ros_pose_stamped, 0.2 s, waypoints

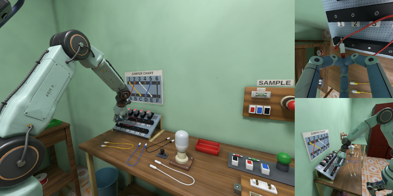R 516 163 103, 24 46 -86, -39 -76 -52, 0, tips 0 -5 132, 7 3 133, -4 4 133. Base. Camera -100 -491 418, 82 55 -19, 55 -84 -5
pose: {position: {x: 0.5161, y: 0.1626, z: 0.1030}, orientation: {x: -0.937, y: 0.224, z: -0.063, w: 0.261}}
gripper: {position: 0.0000}
thumb: {thumb_x: 0.0000, thumb_y: -0.0052, thumb_z: 0.1323}
index: {index_x: 0.0069, index_y: 0.0033, index_z: 0.1332}
middle: {middle_x: -0.0043, middle_y: 0.0040, middle_z: 0.1329}
base: {forward: 0.0000, left: 0.0000, turn_left: 0.000}

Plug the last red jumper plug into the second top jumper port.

pose: {position: {x: 0.5440, y: 0.1748, z: 0.1230}, orientation: {x: -0.828, y: 0.441, z: 0.007, w: 0.345}}
gripper: {position: 0.0233}
thumb: {thumb_x: 0.0000, thumb_y: 0.0146, thumb_z: 0.1144}
index: {index_x: -0.0202, index_y: -0.0118, index_z: 0.1034}
middle: {middle_x: 0.0193, middle_y: -0.0112, middle_z: 0.1041}
base: {forward: -0.0001, left: 0.0000, turn_left: 0.000}
